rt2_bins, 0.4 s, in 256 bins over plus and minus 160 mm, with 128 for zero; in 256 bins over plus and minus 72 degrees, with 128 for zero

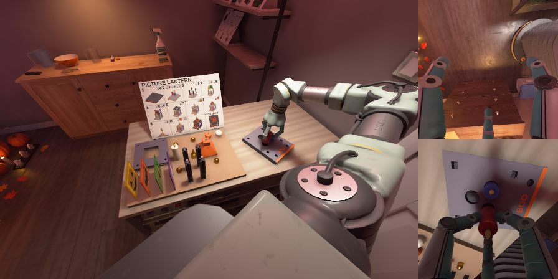R 306 -620 86, 0 0 -100, -92 38 0, 27, tips 0 -22 146, 19 11 146, -17 9 146. L 308 501 237, 0 0 -100, 0 -100 0, 142, tips 0 82 147, 71 -41 147, -71 -41 147. Base. Head -40 46. Camera 85 -53 609, 53 -45 -72, -65 -76 0

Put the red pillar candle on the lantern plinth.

0 128 128 117 129 128 128 234 128 128 128 128 128 128 128 128 128 128 128 128 128 128 128 0 128 128 128 128 128 128 128 128 128 128 128 128 128 128
